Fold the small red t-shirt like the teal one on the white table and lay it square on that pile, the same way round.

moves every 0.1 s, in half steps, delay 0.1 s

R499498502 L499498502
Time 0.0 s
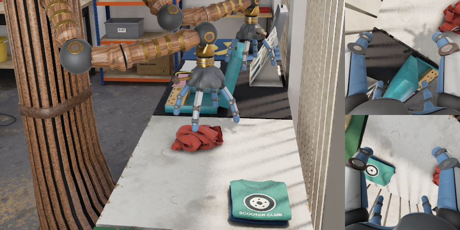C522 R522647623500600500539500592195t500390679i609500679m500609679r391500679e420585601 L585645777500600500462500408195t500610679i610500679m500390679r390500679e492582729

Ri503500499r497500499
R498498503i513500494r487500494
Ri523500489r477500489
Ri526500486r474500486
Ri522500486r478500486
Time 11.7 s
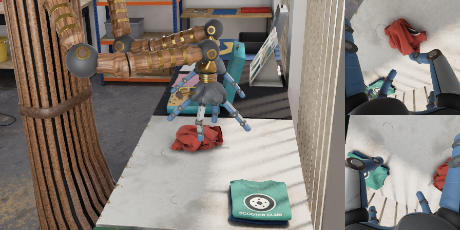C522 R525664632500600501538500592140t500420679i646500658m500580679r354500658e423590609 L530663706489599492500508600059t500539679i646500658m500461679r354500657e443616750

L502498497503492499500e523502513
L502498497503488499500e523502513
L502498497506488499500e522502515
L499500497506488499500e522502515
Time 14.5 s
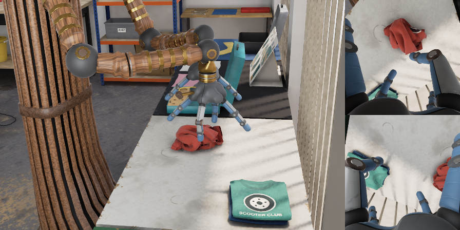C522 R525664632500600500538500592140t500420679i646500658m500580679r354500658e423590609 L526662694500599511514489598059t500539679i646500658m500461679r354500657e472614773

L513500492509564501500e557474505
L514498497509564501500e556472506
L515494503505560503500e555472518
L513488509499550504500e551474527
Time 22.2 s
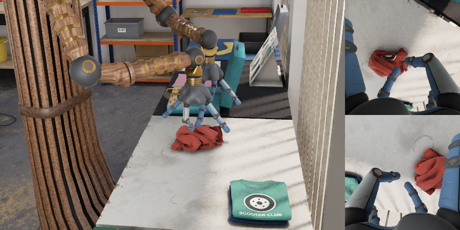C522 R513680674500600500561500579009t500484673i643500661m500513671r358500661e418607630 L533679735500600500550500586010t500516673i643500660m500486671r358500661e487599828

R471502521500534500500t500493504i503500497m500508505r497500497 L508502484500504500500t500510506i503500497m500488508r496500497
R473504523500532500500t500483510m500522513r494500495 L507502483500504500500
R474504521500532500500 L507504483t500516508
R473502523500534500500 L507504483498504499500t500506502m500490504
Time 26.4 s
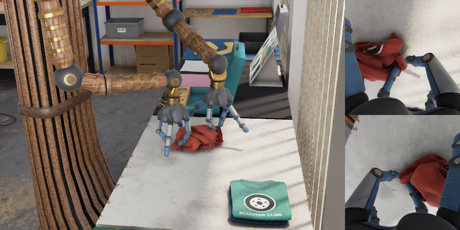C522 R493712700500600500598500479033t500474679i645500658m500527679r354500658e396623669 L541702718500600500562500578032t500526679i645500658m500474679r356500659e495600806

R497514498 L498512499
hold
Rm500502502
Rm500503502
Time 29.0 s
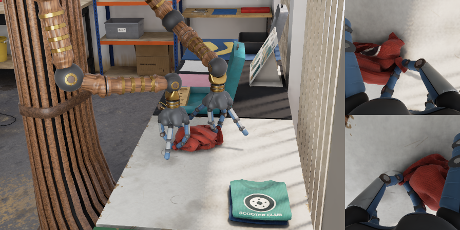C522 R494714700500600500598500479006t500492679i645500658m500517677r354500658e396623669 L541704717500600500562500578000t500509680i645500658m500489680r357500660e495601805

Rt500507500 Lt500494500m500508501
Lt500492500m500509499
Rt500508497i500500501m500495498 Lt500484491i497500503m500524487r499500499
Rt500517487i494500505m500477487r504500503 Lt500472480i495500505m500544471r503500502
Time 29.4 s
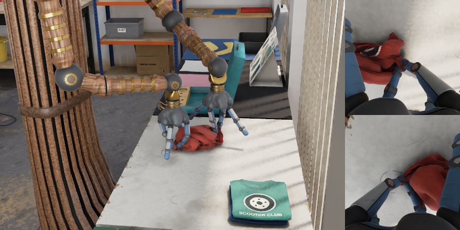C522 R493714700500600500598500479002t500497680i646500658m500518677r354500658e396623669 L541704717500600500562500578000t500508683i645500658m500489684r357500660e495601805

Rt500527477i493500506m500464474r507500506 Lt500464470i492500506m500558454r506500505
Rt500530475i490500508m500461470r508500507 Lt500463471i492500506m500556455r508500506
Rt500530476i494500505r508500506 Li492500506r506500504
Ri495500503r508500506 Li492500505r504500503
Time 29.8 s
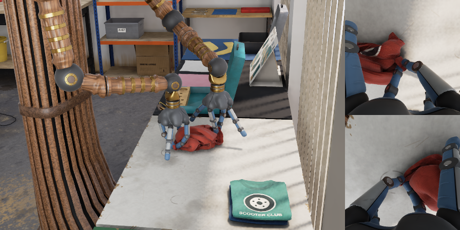C522 R493714700500600500598500479000t500496678i633500668m500515676r362500665e396623668 L541704717500600500562500578000t500510682i636500665m500492683r369500670e495601805

Ri497500502r508500506 Li492500505r501500501
Rr508500505 Li492500505r499500499
Ri494500503r507500505 Li492500505
Ri496500503r504500502 Li492500505
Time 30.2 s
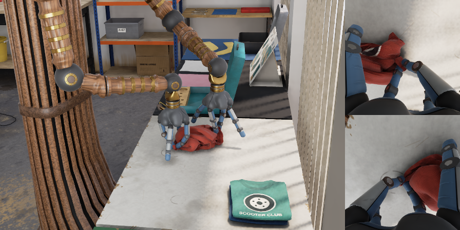C522 R493714700500600500598500479000t500496678i627500672m500515676r372500672e396623668 L541704717500600500562500578000t500510682i626500672m500492683r371500671e495601805

Ri496500502r504500502 Li491500505r503500502
R494496498i496500502r499500499 L498494499i492500504r505500503
R494484498i501500499 L498484499
R492470497 L499472502i496500502r502500501
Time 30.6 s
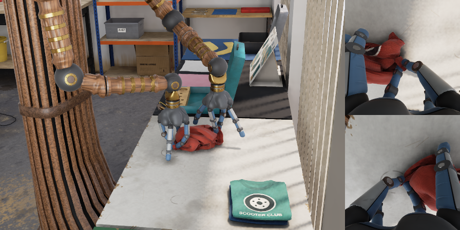C522 R493713700500600500598500479000t500496678i620500677m500515676r377500675e395623669 L541703717500600500562500578000t500510682i617500676m500492683r375500673e495600805

R491456496r494500496 L501462503i498500501r502500501
R491448496 L502456501r502500501
R489446495 L501454498
R488448492 L501454498r502500501e516484508
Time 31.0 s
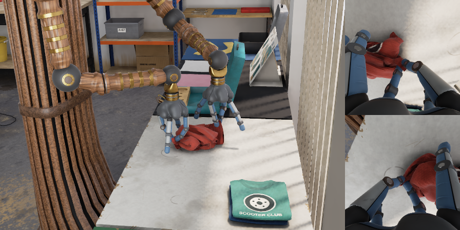C522 R492702699500600500598500479000t500496678i624500674m500515676r376500674e393623667 L542694718500600500562500578000t500510682i616500677m500492683r377500674e496599808

R488448492 L504454498r502500501e519484508
R490448493 L506454499500500500500e516486506
R492448494 L506452499r502500501e514486505
R490446493 L503452499e515486503
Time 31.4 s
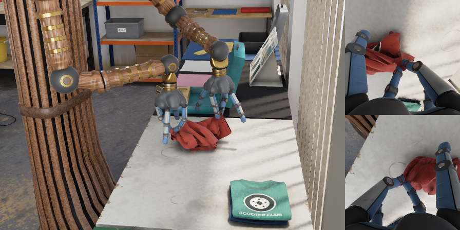C522 R491691698500600500598500479000t500496678i624500674m500515676r376500674e393623662 L544684717500600500562500578000t500510682i616500677m500492683r379500675e499596811

R490448493 L503454499
R490448493 L506454499r501500500
R492448494 L505452496r501500500
R492448494 L504454498r502500500
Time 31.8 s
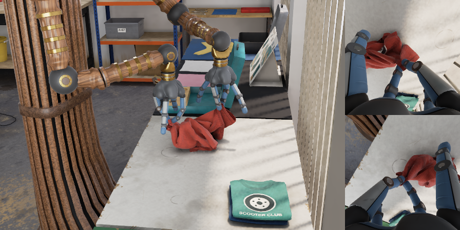C522 R490680697500600500598500479000t500496678i624500674m500515676r376500674e393623659 L545674717500600500562500578000t500510682i616500677m500492683r380500676e502593812

R492448494 L504452498r503500501
R490448493 L504452501r504500501
R490450493e502502518 L503452499
R490450493 L504454498
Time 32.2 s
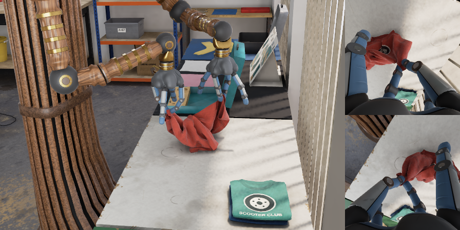C522 R489668695500600500598500479000t500496678i624500674m500515676r376500674e393623660 L546664717500600500562500578000t500510682i616500677m500492683r385500677e505590813

R490448493 L504454498
R490450493e514498493 L506456499
R490456493e529486442 L503458499
R493458493e548470397 L501460498
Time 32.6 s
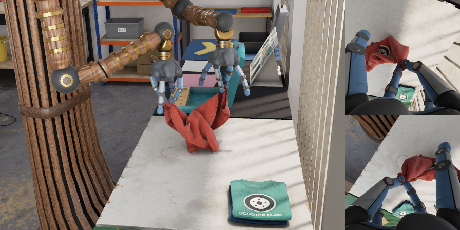C522 R487658695500600500598500479000t500496678i624500674m500515676r376500674e396622657 L548654717500600500562500578000t500510682i616500677m500492683r385500677e508587813

R494454491e558458382 L504458498
R493452493e559454395 L504456498
R492458494e546462425 L501464498
R492470497e534472450 L500474500
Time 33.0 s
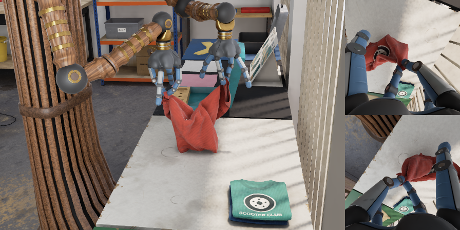C522 R486647693500600499598500479000t500496678i624500674m500515676r376500674e407613635 L549645717500600500562500578000t500510682i616500677m500492683r385500677e510584813

R496484499e520482475 L500484500
Re508492491
hold
hold
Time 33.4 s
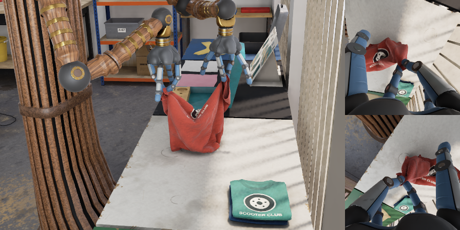C522 R486646693500600500598500479000t500496678i624500674m500515676r376500674e409611632 L549644717500600500562500578000t500510682i616500677m500492683r385500677e511584813

hold
hold
hold
hold
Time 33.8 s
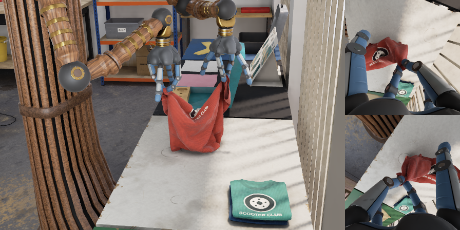C522 R486646693500600500598500479000t500496678i624500674m500515676r376500674e409611632 L549644717500600500562500578000t500510682i616500677m500492683r385500677e511584813

R498500499
hold
L497498501
R497498501
hold
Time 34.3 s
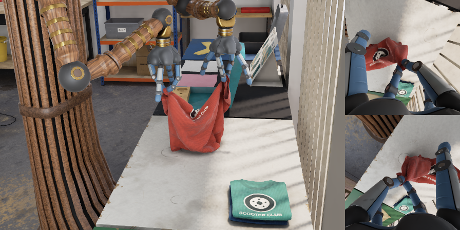C522 R486646693500600500598500479000t500496678i624500674m500515676r376500674e409611632 L549644717500600500562500578000t500510682i616500677m500492683r385500677e511584813

hold
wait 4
R496492509504504501500e511494491 L502492504500498500500
R495486521509510501500e518486483 L509484508500494500500
R497478534512514501500e523482480 L518476512500492500500
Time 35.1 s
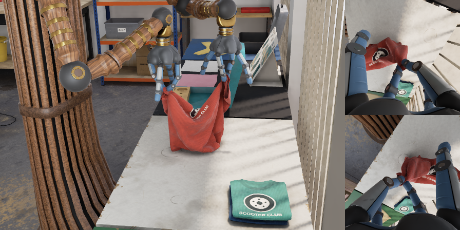C522 R486645695499600503597501475000t500496678i624500674m500515676r376500674e411610631 L550643718500600500561500579000t500510682i616500677m500492683r385500677e511583814

R495472543516518501500e526480479 L523472516500490500500
R495468547519520501500e526480476 L525470517500488500500
R495468547519520501500e524480475 L525470517500488500500
R493468546521520502500e524478475 L525470517500488500500
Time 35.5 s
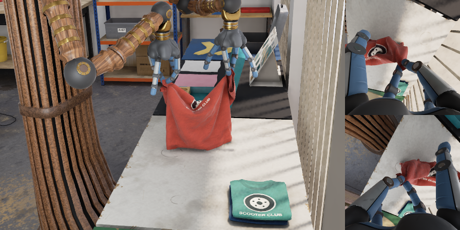C522 R486639706500599515592506462000t500496678i624500674m500515676r376500674e417606626 L556637721500600500554500584000t500510682i616500677m500492683r385500677e513581815

R493468546521520502500e523476472 L524470518501488498500
R495468547519520501500e522474471 L525470517501490498500e516478506
R495468547519520501500e518476476 L525470517500490500500e522464510
R495468547521520502500e503494495 L525470517500488500500e527454513
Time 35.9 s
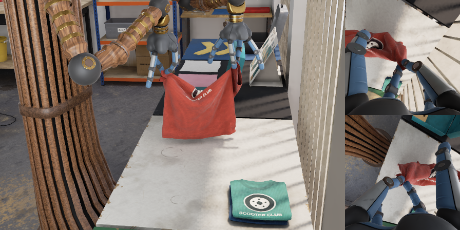C522 R485632716502596528585513449000t500496678i624500674m500515676r376500674e422600621 L562631725500600500547500588000t500510682i616500677m500492683r385500677e516576817

R494472549521520502500e489516519 L524470518500488500500e522464510
R495482554517522504500e492528538 L523480523500488500500
R496492563513522506500e499528548 L521492529500488500500
R499498567512522508500e506526552 L519500532500488500500
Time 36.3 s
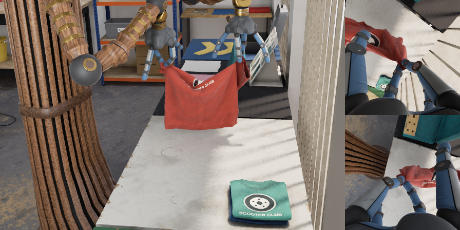C522 R484628729504592539575523438000t500496678i624500674m500515676r376500674e421605628 L568627730500600500538500592000t500510682i616500677m500492683r385500677e518571821

R499498567510524509500e506524552 L521500533500488500500
R500500565510524509500 L519500532500488500500
R500500565510524509500 L519500532501488498500
R497498565512524508500 L519502532501488498500
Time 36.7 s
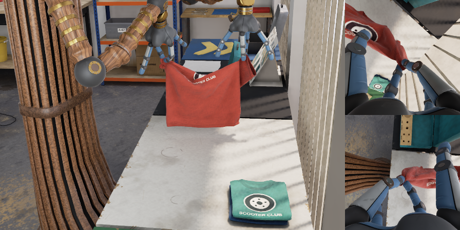C522 R485628744504589545561533428000t500496678i624500674m500515676r376500674e422610640 L573627738500600500530500596000t500510682i616500677m500492683r385500677e516572824

R496498563510522507500e501516544 L519500529501488498500
R497500551508518506500e504510534 L515498524500490500500
R498498535507514504500 L510498517500492500500
R499498516 L504498508
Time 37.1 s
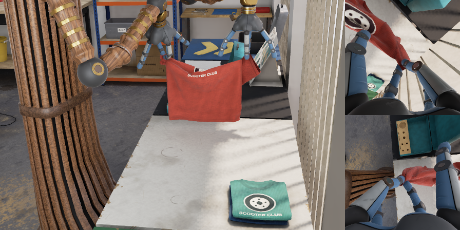C522 R485628756506587549548541422000t500496678i624500674m500515676r376500674e422613649 L577628743500600500522500598000t500510682i616500677m500492683r385500677e515572826

hold
hold
hold
R496498499
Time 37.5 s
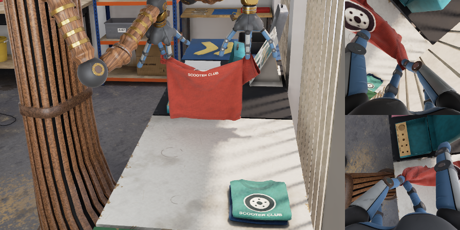C522 R485628756506587550548541422000t500496678i624500674m500515676r376500674e422613649 L577628744500600500522500598000t500510682i616500677m500492683r385500677e515572827

hold
hold
R496498499
hold
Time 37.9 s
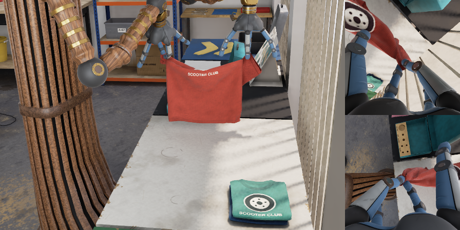C522 R485628756506587550548541422000t500496678i624500674m500515676r376500674e422613649 L577628744500600500522500598000t500510682i616500677m500492683r385500677e515572827

hold
hold
hold
hold
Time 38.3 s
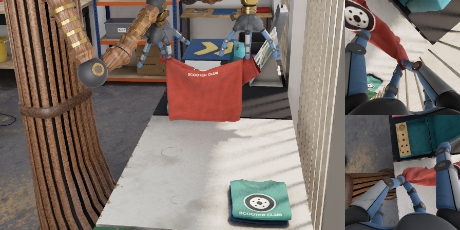C522 R485628756506587550548541422000t500496678i624500674m500515676r376500674e422613649 L577628744500600500522500598000t500510682i616500677m500492683r385500677e515572827

hold
hold
hold
hold
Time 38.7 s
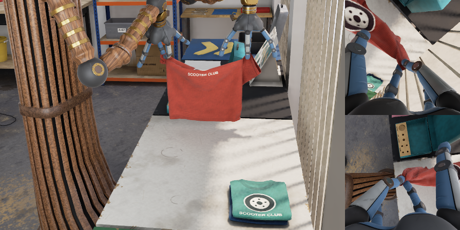C522 R485628756506587550548541422000t500496678i624500674m500515676r376500674e422613649 L577628744500600500522500598000t500510682i616500677m500492683r385500677e515572827

hold
hold
hold
hold
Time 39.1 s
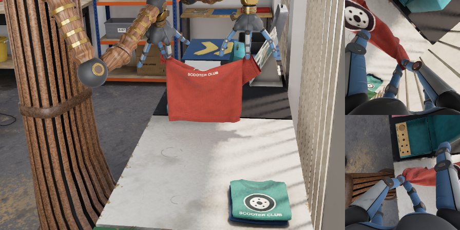C522 R485628756506587550548541422000t500496678i624500674m500515676r376500674e422613649 L577628744500600500522500598000t500510682i616500677m500492683r385500677e515572827

hold
hold
hold
hold
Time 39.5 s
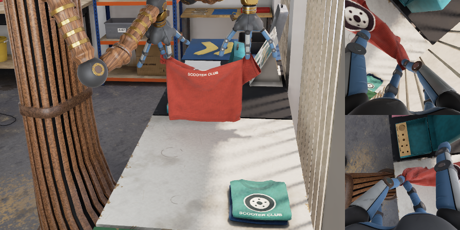C522 R485628756506587550548541422000t500496678i624500674m500515676r376500674e422613649 L577628744500600500522500598000t500510682i616500677m500492683r385500677e515572827

hold
hold
hold
hold
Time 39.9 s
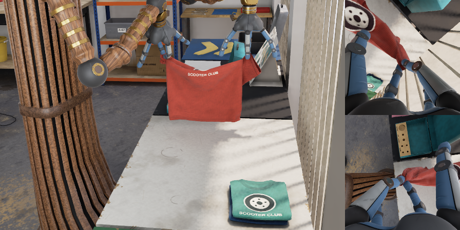C522 R485628756506587550548541422000t500496678i624500674m500515676r376500674e422613649 L577628744500600500522500598000t500510682i616500677m500492683r385500677e515572827

hold
hold
hold
R496502499 L496502499
R496516499e503514499 L496514499e504512498
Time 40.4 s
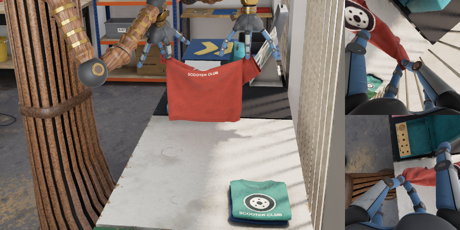C522 R485628756506587550548541422000t500496678i624500674m500515676r376500674e421613649 L577628744500600500522500598000t500510682i616500677m500492683r385500677e515572827

R497532498e506532499 L497530498e504530498
R497540498e506542499 L498540499e505542496
R498536499e506538499 L498538499e503540495
R498526499e506528499 L498526499e502528497
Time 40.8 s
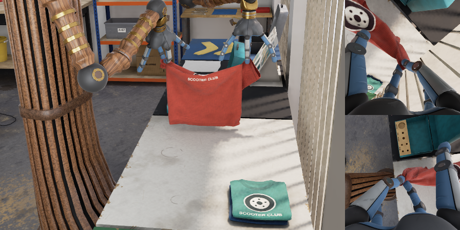C522 R485635756506587550548541422000t500496678i624500674m500515676r376500674e422622649 L577635744500600500522500598000t500510682i616500677m500492683r385500677e515580827

R496512499e504512498
L496498499
hold
hold
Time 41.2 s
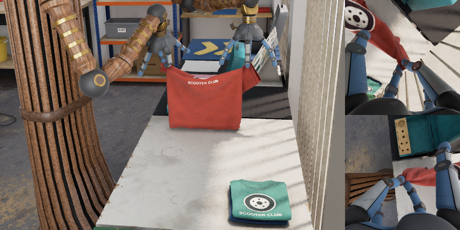C522 R485637756506587550548541422000t500496678i624500674m500515676r376500674e422623649 L577638744500600500522500598000t500510682i616500677m500492683r385500677e515581827

hold
hold
hold
R496506492499502502500 L496506492
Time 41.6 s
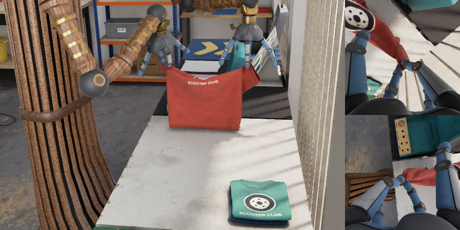C522 R485638756506587550548541422000t500496678i624500674m500515676r376500674e422623649 L577638744500600500522500598000t500510682i616500677m500492683r385500677e515581827

R493516486498506503500 L493514486
R492526480497508505500 L493526478
R491534474494508506500 L493532474
R491536470494508506500 L492536468
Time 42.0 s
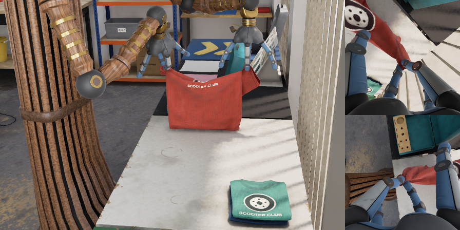C522 R484642753506588548543541420000t500496678i624500674m500515676r376500674e417625649 L577642741500600500522500598000t500510682i616500677m500492683r385500677e515584823

R490536469495508504500e472506491 L492536468498500499500
R492534466495506504500e475502483 L493534467496500499500
R490534464495504504500e478500483 L492530466496500499500
R490532464494504501500e479500481 L492530466496500499500
